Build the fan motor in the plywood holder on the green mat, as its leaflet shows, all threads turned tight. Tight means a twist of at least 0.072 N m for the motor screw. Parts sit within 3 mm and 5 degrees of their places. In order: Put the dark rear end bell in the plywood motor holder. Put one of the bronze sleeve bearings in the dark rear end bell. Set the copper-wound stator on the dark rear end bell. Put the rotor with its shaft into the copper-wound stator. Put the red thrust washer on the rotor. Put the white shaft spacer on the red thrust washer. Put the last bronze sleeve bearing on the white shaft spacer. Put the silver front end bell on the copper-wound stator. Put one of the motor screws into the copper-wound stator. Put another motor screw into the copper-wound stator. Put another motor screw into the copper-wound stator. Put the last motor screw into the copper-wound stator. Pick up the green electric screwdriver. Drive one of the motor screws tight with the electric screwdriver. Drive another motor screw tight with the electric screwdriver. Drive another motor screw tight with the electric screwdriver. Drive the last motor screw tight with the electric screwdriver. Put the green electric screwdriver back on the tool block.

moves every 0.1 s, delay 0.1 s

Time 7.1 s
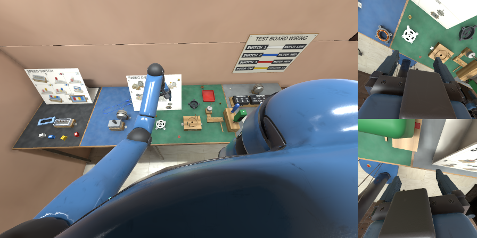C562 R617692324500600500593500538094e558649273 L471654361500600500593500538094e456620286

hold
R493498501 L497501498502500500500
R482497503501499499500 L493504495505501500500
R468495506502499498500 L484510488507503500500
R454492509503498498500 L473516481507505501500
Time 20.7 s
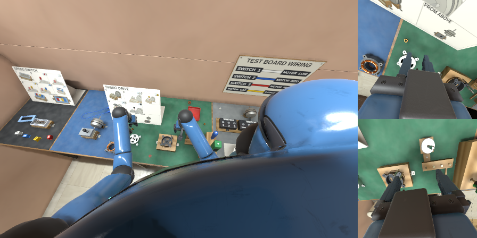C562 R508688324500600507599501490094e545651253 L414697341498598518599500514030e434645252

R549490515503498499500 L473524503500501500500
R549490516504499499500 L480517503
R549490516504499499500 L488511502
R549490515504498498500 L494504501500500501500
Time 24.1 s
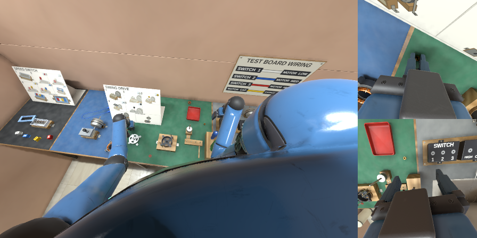C562 R567676342500598521600500497094e543652262 L403722345498598518599500513014e428639262

L500490500
L501481499
L504476498499501500500
L509476496
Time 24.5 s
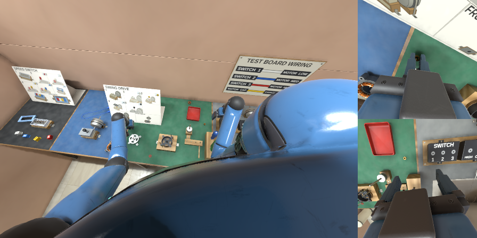C562 R568676342500598520600500497094e543652262 L403716345498598518599500513014e428640260

L518480493500502500500
L527486489500503500500
L536488485500504500500
L543488482500505499500
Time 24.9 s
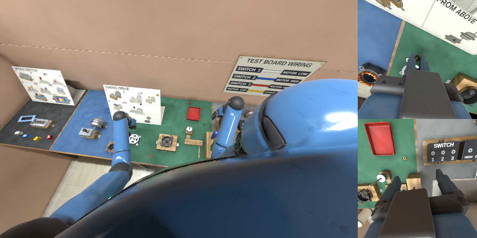C562 R568676342500598520600500497094e543652262 L411709342498598517599500510014e432644254

L546488480500505499500
L547489480500505500500
L547489480499505500500
L547489481499505499500
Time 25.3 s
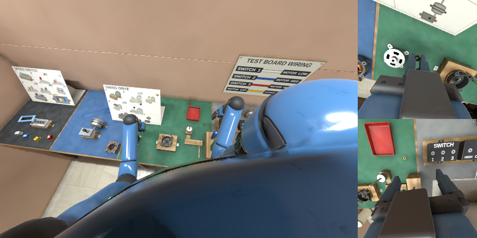C562 R567676342500598520600500497094e543652262 L433703332499598518600501502014e439648243

L547490481500505499500
L547491480500505499500
L547492480500505499500
L547493481500505500500
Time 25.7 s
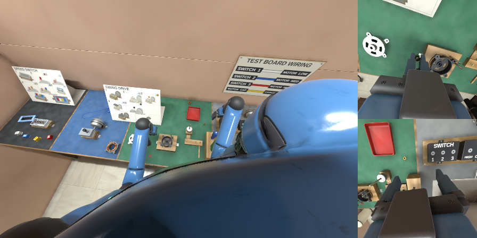C562 R567676342500598520600500497094e543652262 L453698323501598518600500494014e443650235

L545496482500505500500
L540498484499504499500
L529499488499503499500
L518500493500502499500
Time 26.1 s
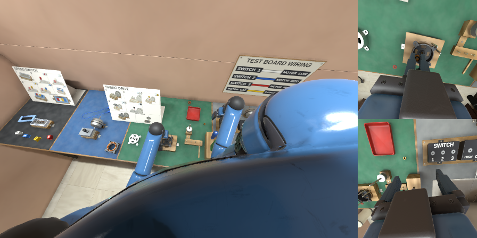C562 R567676342500598520600500497094e542652262 L472696316502598517599500488014e445651231

L509500496
hold
L500500500
hold
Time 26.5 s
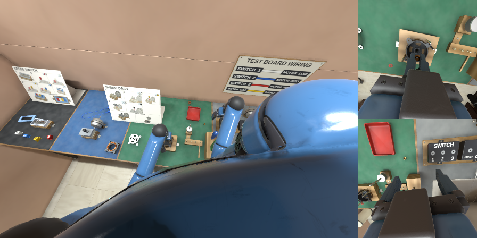C562 R567676342500598520600500497094e543652262 L475696314503598517599500487014e446651230

hold
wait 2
L500509500
L500519500
L500526500
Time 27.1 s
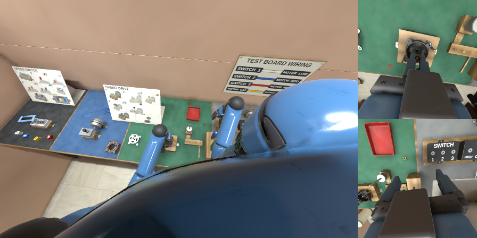C562 R567676342500598520600500497094e543652262 L475699314503598517599500487014e446651230

L500527500501500500500
L500522500
L501515500
L501510500
